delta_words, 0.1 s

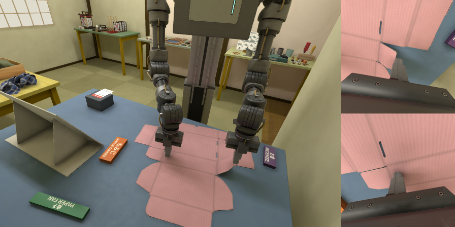R 20 571 539, -2 100 -4, 97 1 -25, 0. L 295 522 472, 2 100 -4, 97 -3 -25, 0. Base. Camera 586, 3 55 83, 100 -6 0

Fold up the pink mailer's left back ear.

R right 3 down 4 tipright 1 L left 24 up 9 away 5 tipleft 1 B500500500
